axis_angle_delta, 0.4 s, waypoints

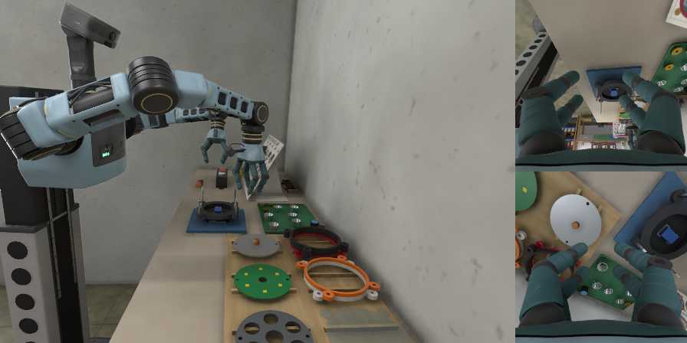R 537 -13 182, -1 0 -100, -64 77 0, 33, tips 19 -25 131, 19 24 131, -19 24 131, -19 -24 131. L 382 359 187, -2 -40 -92, 100 -4 0, 53, tips 18 35 131, 19 -35 131, -19 -34 131, -19 34 131. Base. Camera 535 -846 422, 3 97 -23, 100 -2 5

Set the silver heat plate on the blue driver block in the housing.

right position: 3.5 -4.3 -10.0; rotation: 0.00 -0.05 1.00 8.2; gripper: 3.2; thumb: 0.0 0.0 0.0; index: 0.0 0.0 0.0; middle: 0.0 0.0 0.0; ring: 0.0 0.0 0.0
left position: 4.6 4.3 2.2; rotation: 0.16 0.06 0.99 44.5; gripper: 5.3; thumb: 0.0 0.0 0.0; index: 0.0 0.0 0.0; middle: 0.0 0.0 0.0; ring: 0.0 -0.1 0.0
base: 0.0 0.0 0.0
